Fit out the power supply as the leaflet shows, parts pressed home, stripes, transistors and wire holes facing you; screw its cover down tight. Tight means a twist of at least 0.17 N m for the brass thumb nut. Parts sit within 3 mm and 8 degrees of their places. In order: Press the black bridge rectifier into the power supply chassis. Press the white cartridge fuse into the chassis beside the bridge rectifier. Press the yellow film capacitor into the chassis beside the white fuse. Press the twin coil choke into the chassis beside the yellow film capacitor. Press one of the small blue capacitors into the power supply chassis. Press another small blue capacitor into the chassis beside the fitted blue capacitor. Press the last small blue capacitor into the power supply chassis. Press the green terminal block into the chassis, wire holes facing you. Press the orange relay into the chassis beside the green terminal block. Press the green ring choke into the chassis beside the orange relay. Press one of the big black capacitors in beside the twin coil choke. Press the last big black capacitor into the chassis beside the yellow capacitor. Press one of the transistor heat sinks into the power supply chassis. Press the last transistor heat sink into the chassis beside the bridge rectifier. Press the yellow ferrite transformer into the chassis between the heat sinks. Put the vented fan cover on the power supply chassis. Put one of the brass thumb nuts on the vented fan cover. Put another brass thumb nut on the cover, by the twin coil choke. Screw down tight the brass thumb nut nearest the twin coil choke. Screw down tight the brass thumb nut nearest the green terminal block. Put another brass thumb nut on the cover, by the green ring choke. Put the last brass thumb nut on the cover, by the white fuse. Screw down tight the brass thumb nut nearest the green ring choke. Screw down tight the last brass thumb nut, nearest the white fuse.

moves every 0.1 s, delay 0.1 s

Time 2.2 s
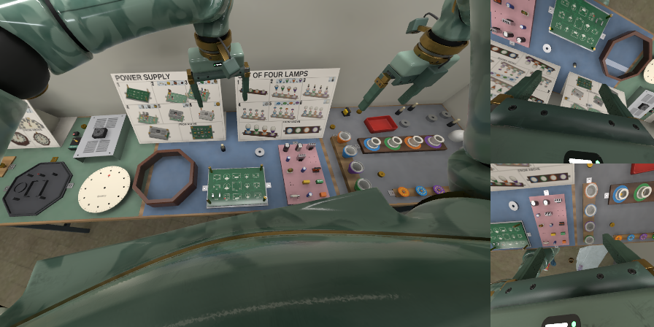C563 R593580337500600499598500521110e538487309 L486579340500600500402500479110e425527300

hold
R500500499
R501501498499500500500
R503502495497499499500 L500499499
R505503493496499498500
R506505490494499498500
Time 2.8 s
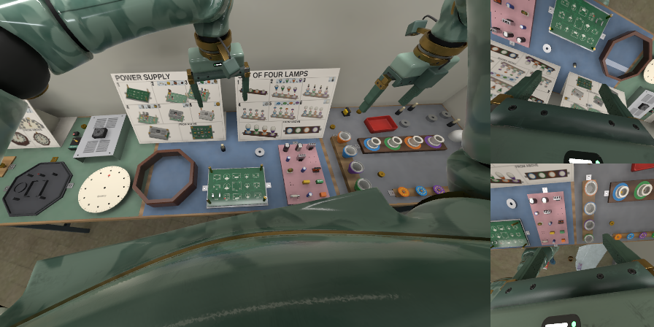C563 R594580336501600497598499522110e538488310 L486579340500600500402500479110e425527300

R508506486492499498500e496514508
R510507483489498497500e495518510
R511507480487498496500e495521511
R513507477486498495500e495522511
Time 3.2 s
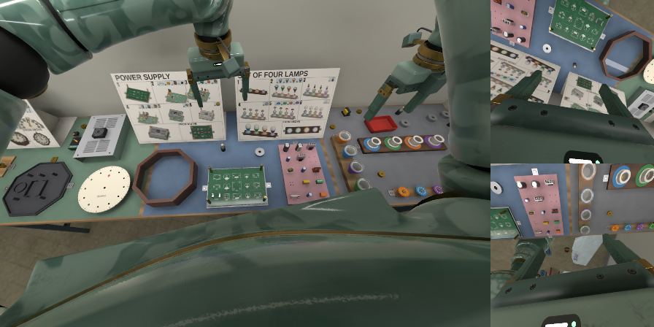C563 R598583330505599484597499524110e537493313 L486579340500600500402500479110e425527300

R515506474484498495500e495527512
R516504472482498494500e496530512
R518502470479498493500e495534512
R518499468477498492500e495537511
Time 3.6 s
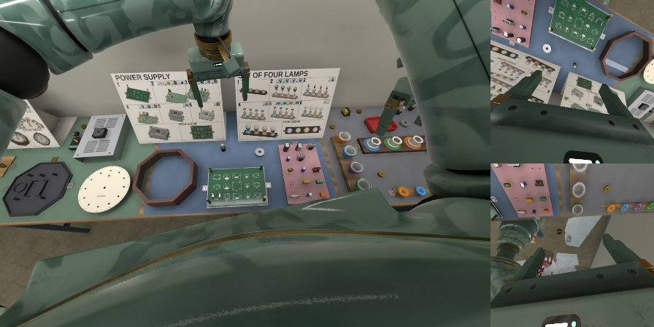C563 R604585319514591461596497527110e535503318 L486579340500600500402500479110e425527300

R519495467476499491500e496540510
R518491467475499490500e497542508
R518487468473499489500e497544506
R517483470471499488500e495550503
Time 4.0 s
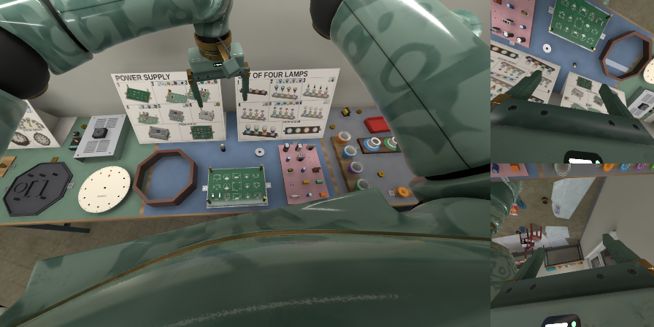C563 R612583306525570433595495530110e533519322 L486579340500600500402500479110e425527300

R515478474469500486500e496553500
R512473478468500484500e497555496
R509471483468500483500e498556492
R505469489467499481500e499557488
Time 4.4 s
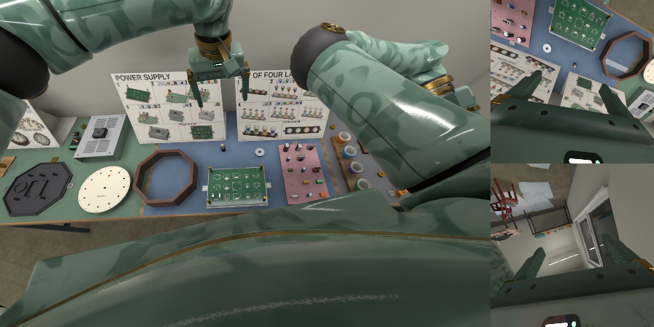C563 R618573296536529411593489534110e531540322 L486579340500600500402500479110e425527300

R502468496467498479500e500558483
R501468502467497477500e503558479
R502467506468495475500e509558475
R505463510468493474500e514558471
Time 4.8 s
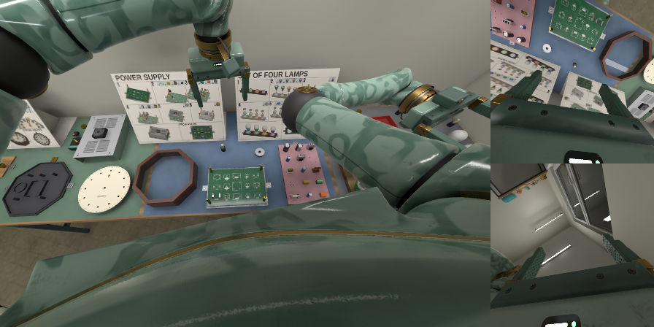C563 R618560296539475411587478544110e531563315 L486579340500600500402500479110e425527300

R509457514467491475500e521555468
R511450520466488476500e529554464
R509446528465486477500e535550460
R502445538463485478500e541547456
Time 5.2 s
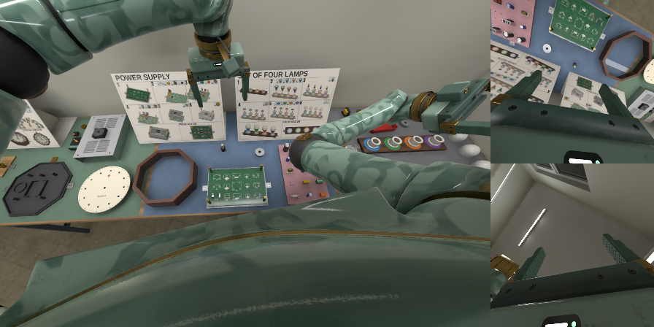C563 R622541303532427440570476567110e539586303 L486579340500600500402500479110e425527300

R491451548462484480500e545541452
R478461559460483481500e548535446
R465476566458483482500e551528443
R457491568458484484500e553519443
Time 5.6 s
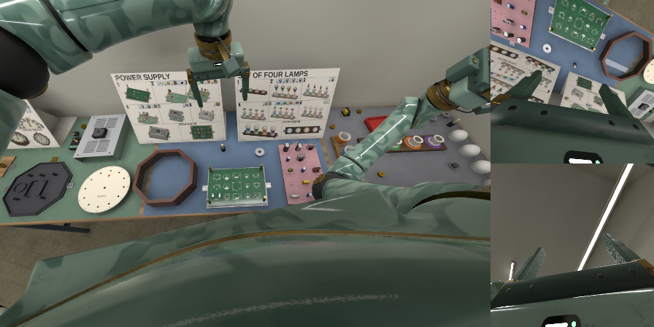C563 R616524325514401493548501588110e557603284 L486579340500600500402500479110e425527300

R453503564459485487500e555509448
R453509556463487490500e554500457
R453514549465488492500e554492466
R452519543466488494500e553486474
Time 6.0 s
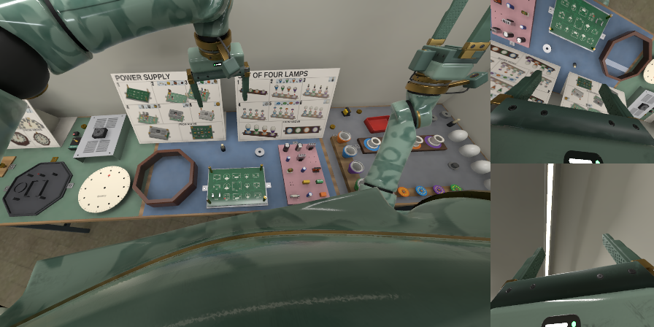C563 R596525350493412546534542584110e578607264 L486579340500600500402500479110e425527300

R450527537466489493500e551481480
R447537530465489492500e549477485
R446547522464489490500
R444559512462489487500
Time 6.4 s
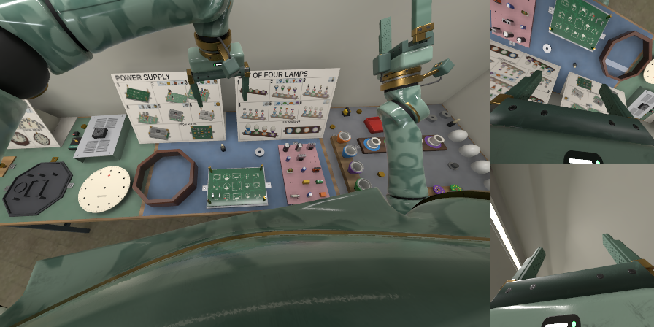C563 R576539364476444579528574561110e597601256 L486579340500600500402500479110e425527300

R446570500462490484500
R449578488461490482500
R455582476462489480500e534467503
R463583465463489478500e529469506
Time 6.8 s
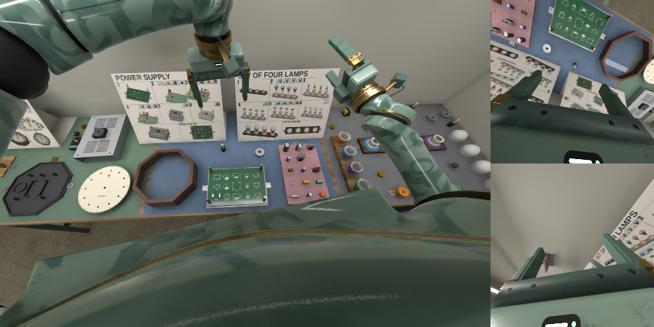C563 R554568362458499591541589521110e613589253 L486579340500600500402500479110e425527300

R472582456465488477500e524471510
R480576451468488476500e520473514
R488570448470487475500e515477518
R495561450472486475500e510481522
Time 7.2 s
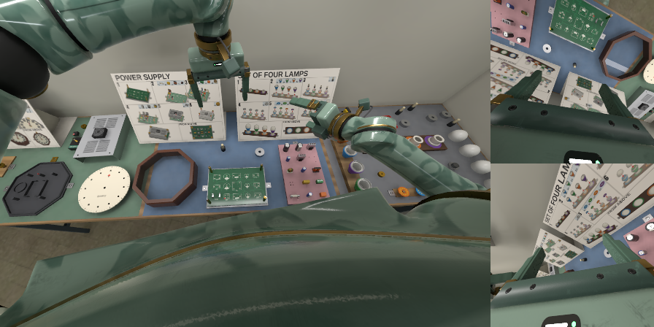C563 R544601344454552572568573491110e622579256 L486579340500600500402500479110e425527300

R501552453475485476500e506485524
R505541460479484478500e503488524 L500500500
R508533465481484479500e500491524
R511525471484485481500e499492522
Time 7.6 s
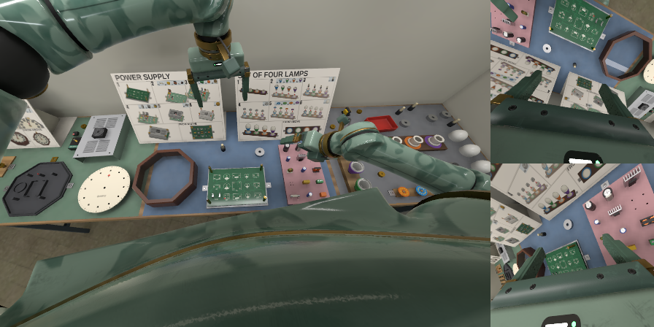C563 R545622326465584540590543488110e625573264 L486579340500600500402500479110e425527300

R512519475486486483500e498493520
R514515478488486485500e498493518
R514511481489487486500e499494516
R515509484490489488500e498495514
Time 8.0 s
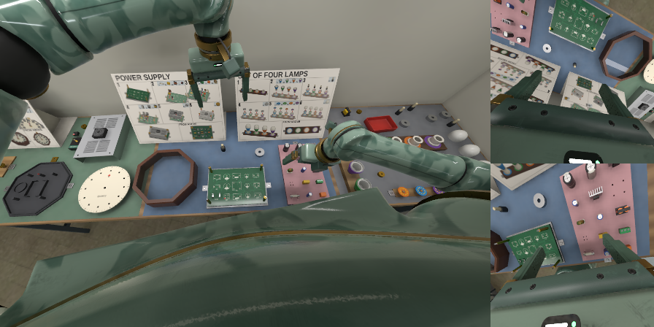C563 R550630316480596518598520501110e624571271 L486579340500600500402500479110e425527300

R515506487491490489500e499494512
R513504489493491491500e499495509
R511503491494492492500e499496508
R510502492495494493500e499497506
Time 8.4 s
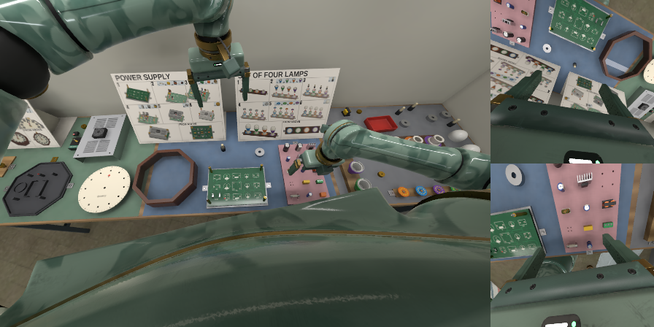C563 R556633310493600505599506514110e624568276 L486579340500600500402500479110e425527300

R508501494496495495500e499497505
R505501496497497497500
R503500498
hold
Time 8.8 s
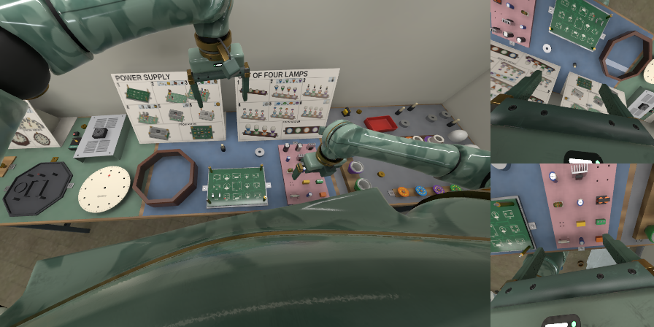C563 R558634308500600500598500520110e623567278 L486580340500600500402500479110e425527300

hold
R500500499500500500460 L499500499500500500460
R500500500500500499460 L492504495500503500460
R500500500500500499460 L483509489499506500460
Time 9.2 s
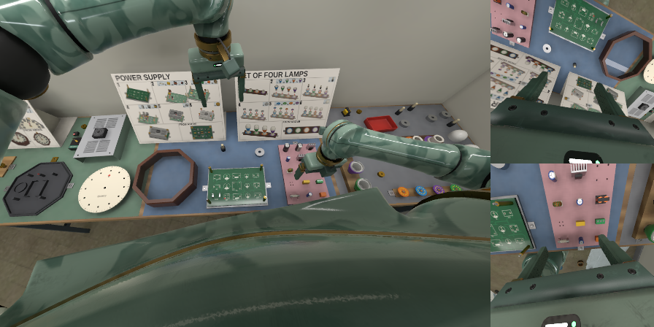C563 R559634308500600500598500520080e624567278 L485580339500600500402500480074e425527300

R499499500500500500479 L471516481498509500462
L461522475498513500500
L454526471497515500500
L451527469497516500500e453525476
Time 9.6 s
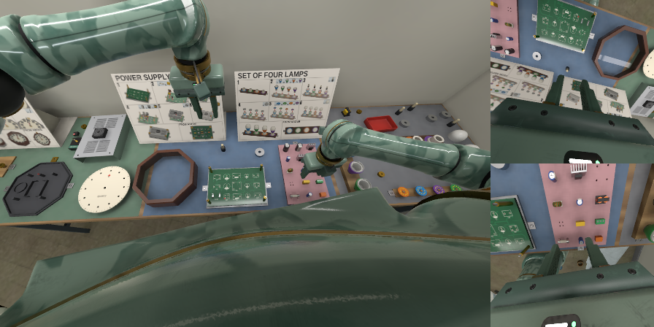C563 R559634308500600500598500520049e623567278 L473587331500600498400500495032e412532297

L450528468496516500500e454526471
L450528467496517501500e456524467
L450528468497517501500
R500500499 L450528468497517501500
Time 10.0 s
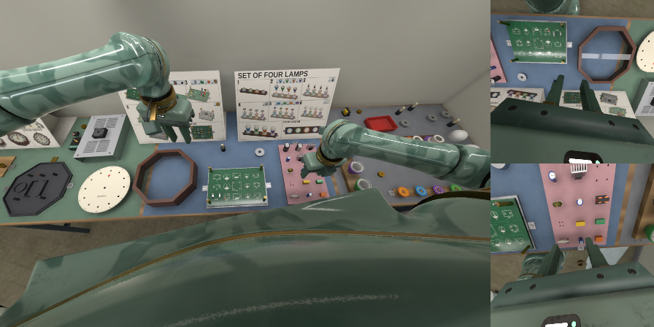C563 R559633308500600500598500520049e624567278 L452598318499600494402500518032e393542285

L450528468497516501500
L450528468497516502500
L450528469497516502500
L450528469497517502500
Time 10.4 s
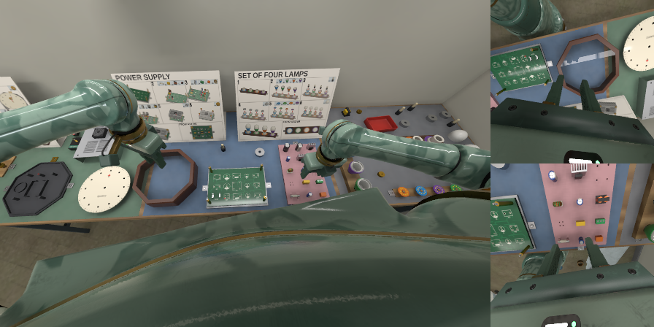C563 R559634308500600500598500520049e624567278 L432610305496600492409500541032e379549267

L450527469497517502500
L451527469497516502500
L451527469497516502500
L452526470498516502500
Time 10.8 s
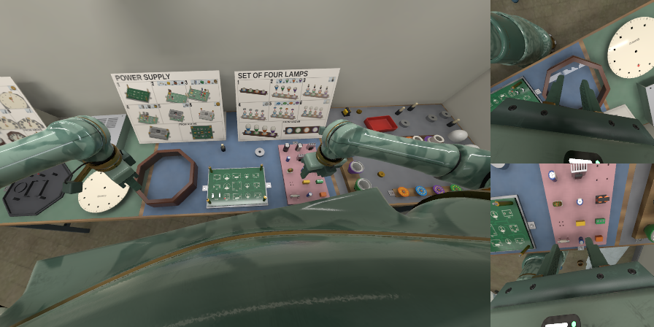C563 R559634308500600500598500520049e624567278 L411622293492599489421500561032e370552248

L456523473499514502500
L463520477499512502500
L472515483499509501500
L482509489499506501500
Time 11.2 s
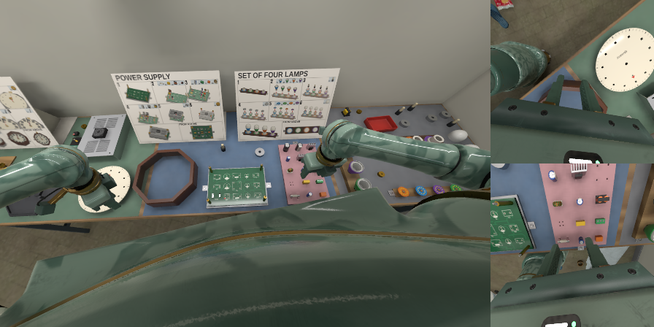C563 R559634308500600500598500520049e624567278 L394632282487599489434500575032e366550233

L491504494
hold
hold
hold
B500502499
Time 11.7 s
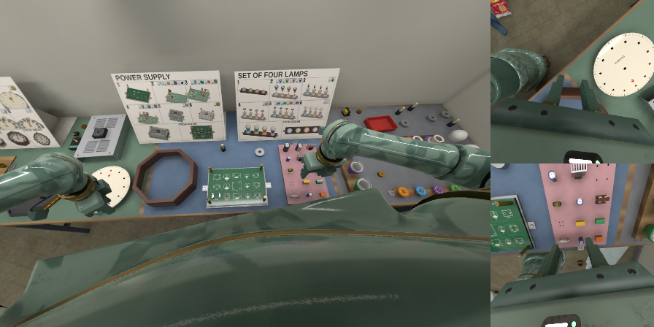C563 R559634308500600500598500520049e623567278 L391633280486598489437500578032e365549229

B501507495
B502514490
B502521484
B503528478
